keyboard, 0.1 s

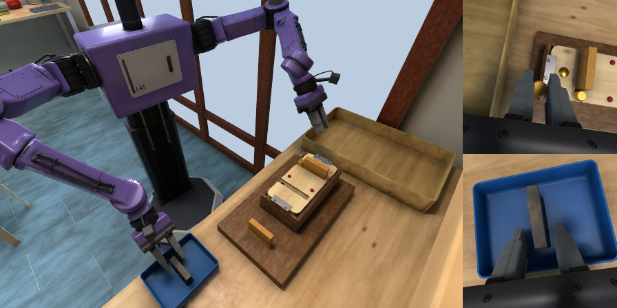R -179 642 258, 43 79 -43, -70 0 -71, 36. L 271 474 600, 42 81 -41, -70 0 -71, 19. Camera 1505, -2 70 72, 100 3 0

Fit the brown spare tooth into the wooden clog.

R> d4 r17 w5 z2 L> x19
